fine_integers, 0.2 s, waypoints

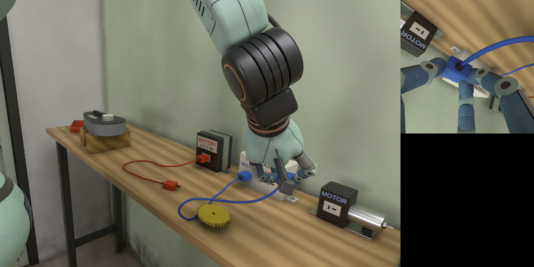R 387 -391 133, 62 11 -78, -18 98 0, 14, tips 0 -35 146, 5 1 147, -5 1 147. Base. Camera -72 -582 335, 74 62 -26, 65 -76 5
38656,-39093,13322,-2181,24508,798,1392,0,-3462,14582,464,148,14666,-522,135,14690,0,0,0

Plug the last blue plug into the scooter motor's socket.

41844,-42090,10321,-842,24583,151,3005,0,-1094,13691,-2522,-1443,11980,2559,-1456,12000,-2,-2,0
